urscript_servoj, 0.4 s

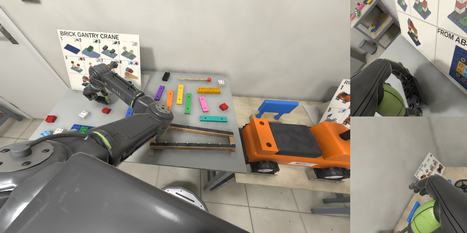R joints 94 66 -41 132 64 -102 130, 437 -270 1278, 73 48 -49, 53 -85 -5, 96, tips 15 -12 123, 21 106 124, 4 106 125, -13 107 122, -28 104 102. L joints 55 -10 74 96 -68 -66 18, 388 568 837, -1 0 -100, 7 -100 0, 58, tips 15 -11 124, 24 -83 125, 7 -83 125, -10 -43 56, -22 -42 51. Torso joints 403. Base. Head 23 54. Camera 90 28 1362, 53 23 -82, 39 -92 0
servoj([1.6441, 1.1600, -0.7121, 2.3019, 1.1230, -1.7868, 2.2771]) # right
rq_move(0) # right
set_thumb([0.015, -0.012, 0.123]) # right
set_index([0.021, 0.106, 0.124]) # right
set_middle([0.004, 0.106, 0.125]) # right
set_ring([-0.013, 0.107, 0.122]) # right
set_little([-0.028, 0.104, 0.102]) # right
servoj([0.9632, -0.1737, 1.2837, 1.6764, -1.1813, -1.1481, 0.3099]) # left
rq_move(102) # left
set_thumb([0.015, -0.011, 0.124]) # left
set_index([0.024, -0.083, 0.125]) # left
set_middle([0.007, -0.083, 0.125]) # left
set_ring([-0.010, -0.043, 0.056]) # left
set_little([-0.022, -0.042, 0.051]) # left
set_torso([0.403])
set_base([0.000, 0.000, 0.0000])
set_head([0.3977, 0.9509])

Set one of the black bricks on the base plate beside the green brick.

servoj([1.6427, 1.1610, -0.7124, 2.3030, 1.1221, -1.7858, 2.2779]) # right
servoj([0.6755, -0.0299, 1.1963, 2.0346, -0.5163, -1.5395, -0.3674]) # left
rq_move(141) # left
set_thumb([0.017, -0.042, 0.118]) # left
set_index([0.022, -0.067, 0.123]) # left
set_middle([0.006, -0.068, 0.122]) # left
